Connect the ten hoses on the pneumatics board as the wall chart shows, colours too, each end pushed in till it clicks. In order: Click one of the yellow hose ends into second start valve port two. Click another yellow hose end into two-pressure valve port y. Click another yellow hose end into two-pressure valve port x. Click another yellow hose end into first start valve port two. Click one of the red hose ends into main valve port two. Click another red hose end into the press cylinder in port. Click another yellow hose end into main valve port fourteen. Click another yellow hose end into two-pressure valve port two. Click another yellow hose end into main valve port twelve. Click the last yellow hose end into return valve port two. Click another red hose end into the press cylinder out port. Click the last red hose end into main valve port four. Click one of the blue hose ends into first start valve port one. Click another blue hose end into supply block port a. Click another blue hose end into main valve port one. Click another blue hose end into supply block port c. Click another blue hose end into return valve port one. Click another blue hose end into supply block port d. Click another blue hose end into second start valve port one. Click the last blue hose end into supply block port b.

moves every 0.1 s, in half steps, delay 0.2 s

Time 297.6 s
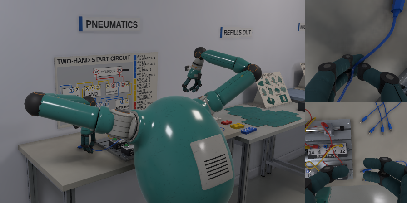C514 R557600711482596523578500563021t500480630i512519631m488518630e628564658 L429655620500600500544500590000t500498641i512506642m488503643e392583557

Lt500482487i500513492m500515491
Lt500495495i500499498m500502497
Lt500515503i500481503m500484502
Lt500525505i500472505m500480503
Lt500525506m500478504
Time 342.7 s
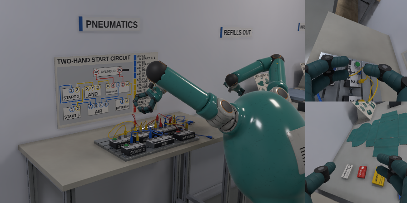C514 R635606764531542585580536453070t500456644i512543646m488543645e685558732 L485607641423557470443463573021t500520630i512481631m488482630e507554590

L549454526488504480500
L567462536482506469500e528464545
L580472545479508463500e534460558
L589480547478510461500e538464564
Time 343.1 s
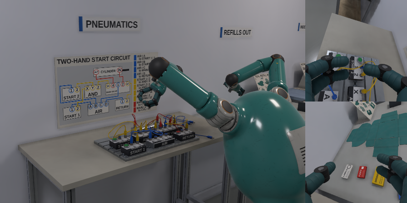C514 R635606763531542585580536453070t500456644i512543646m488543645e685557732 L493599645429562467441474577021t500520630i512481631m488482630e510551593

L590486548480510459500e535474564
L589492547481512458500e532484564
L589498547481512458500e528492563
L589504547484512457500e525500560
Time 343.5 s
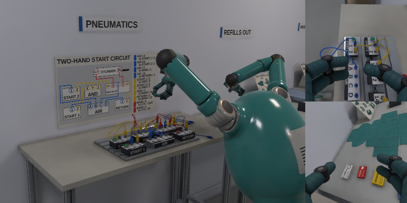C514 R635606764532542585580536453070t500456644i512543646m488543645e685557732 L512595655447575461444504583021t500520630i512481631m488482630e517543606

L589510547487514457500e522506561
L589514547489516457500e519512558
L586518547491516455500e516516555
L586524547494516455500
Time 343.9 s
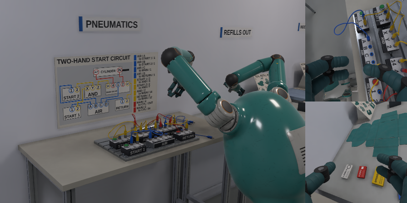C514 R635606764532542585580536453070t500456644i512543646m488543645e685558732 L532597664467583455459530586021t500520630i512481631m488482630e523543620

L584528546495514456500
L586534544496516455500
L584538543499516455500
L578544541501516456500
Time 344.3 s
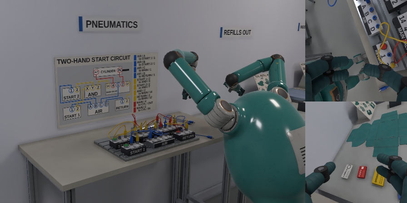C514 R635606764531542585580536453070t500456644i512543646m488543645e685558732 L552602674490588453482545587021t500520630i512481631m488482630e527547632

L574552540504516456500e501544543
L573560538506516456500
L568568534508516457500
L559576532509516455500
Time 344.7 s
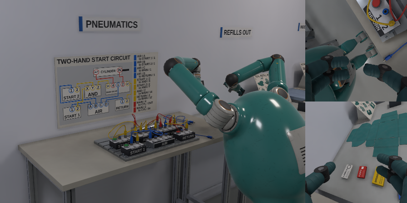C514 R635606764531542585580536453070t500456644i512543646m488543645e685558732 L570613683513587453509546588021t500520630i512481631m488482630e528557643

L552582529512514455500
L543588524514512456500
L533596517514512462500
L524598512513510466500e479582509
